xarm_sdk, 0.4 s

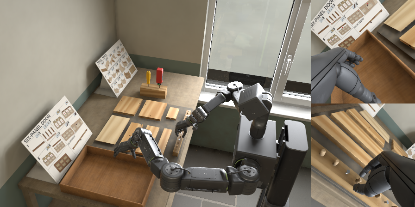R 442 -259 877, 0 0 -100, 100 0 0, 10, tips 13 23 105, 13 55 106, 5 37 63, -8 34 56, -18 32 50. L 665 65 955, 1 -1 -100, -100 -1 -1, 81, tips 12 10 103, 18 -89 104, 4 -90 106, -10 -90 103, -24 -88 86. Base. Camera 201 1147 2134, 22 -78 -58, -96 -28 2
right.set_servo_cartesian([441.9, -258.8, 877.0, -180.0, 0.2, 89.9])
right.set_gripper_position(102)
right.move_thumb(13.1, 23.3, 105.0)
right.move_index(13.1, 54.7, 105.6)
right.move_middle(4.9, 36.5, 62.9)
right.move_ring(-8.4, 33.7, 55.9)
right.move_little(-17.5, 32.5, 50.3)
left.set_servo_cartesian([665.5, 65.2, 955.0, -179.4, -0.4, -89.4])
left.set_gripper_position(850)
left.move_thumb(12.5, 10.1, 103.3)
left.move_index(18.0, -89.1, 104.2)
left.move_middle(3.7, -89.6, 105.7)
left.move_ring(-10.3, -90.2, 102.5)
left.move_little(-23.8, -87.8, 85.8)
base.move(0.0, 0.0, 0.0)

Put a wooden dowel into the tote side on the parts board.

right.set_servo_cartesian([442.0, -258.7, 876.9, -180.0, 0.2, 90.0])
right.set_gripper_position(0)
right.move_thumb(12.1, 30.8, 105.0)
right.move_index(13.1, 48.5, 105.6)
right.move_middle(4.9, 37.1, 62.8)
right.move_ring(-8.2, 33.8, 56.3)
right.move_little(-17.2, 32.4, 50.3)
left.set_servo_cartesian([665.3, 65.2, 955.1, -179.4, -0.5, -89.4])
left.move_thumb(12.4, 9.9, 103.7)
left.move_index(18.1, -89.1, 104.2)
left.move_middle(3.8, -89.8, 105.7)
left.move_little(-23.8, -87.9, 86.0)
base.move(0.1, -0.2, 0.0)
